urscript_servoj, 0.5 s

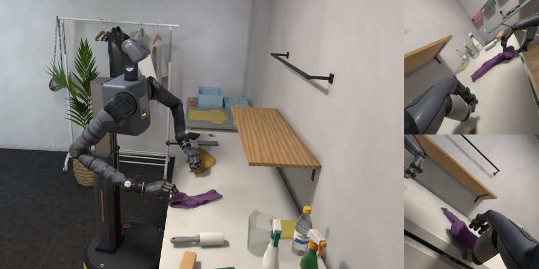R joints -46 -2 8 113 -46 25 45, 329 -228 135, 72 13 -68, 67 11 73, 49, tips 16 16 124, 21 79 125, 4 81 125, -13 77 122, -27 79 109. L joints 31 56 -84 120 -22 -24 71, 379 57 159, 27 -29 -92, -62 68 -40, 0, tips 11 -42 122, 21 -48 125, 3 -51 126, -13 -51 122, -27 -53 109. Torso joints 751. Base. Camera 684 -1699 1042, -14 93 -35, 98 17 6
servoj([-0.7945, -0.0368, 0.1437, 1.9690, -0.8062, 0.4279, 0.7914]) # right
rq_move(126) # right
set_thumb([0.016, 0.016, 0.124]) # right
set_index([0.021, 0.079, 0.125]) # right
set_middle([0.004, 0.081, 0.125]) # right
set_ring([-0.013, 0.077, 0.122]) # right
set_little([-0.027, 0.079, 0.109]) # right
servoj([0.5341, 0.9724, -1.4650, 2.1019, -0.3903, -0.4211, 1.2382]) # left
rq_move(255) # left
set_thumb([0.011, -0.042, 0.122]) # left
set_index([0.021, -0.048, 0.125]) # left
set_middle([0.003, -0.051, 0.126]) # left
set_ring([-0.013, -0.051, 0.122]) # left
set_little([-0.027, -0.053, 0.109]) # left
set_torso([0.751])
set_base([0.000, 0.000, 0.0000])

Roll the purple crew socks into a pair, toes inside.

servoj([-0.7621, -0.0461, 0.1541, 1.9266, -0.7960, 0.4628, 0.7657]) # right
rq_move(117) # right
set_thumb([0.016, 0.012, 0.125]) # right
servoj([0.5455, 0.9679, -1.4709, 2.0934, -0.3773, -0.4179, 1.2344]) # left
set_thumb([0.011, -0.043, 0.121]) # left
set_index([0.021, -0.047, 0.125]) # left
set_middle([0.004, -0.049, 0.125]) # left
set_base([0.000, 0.000, 0.0003])
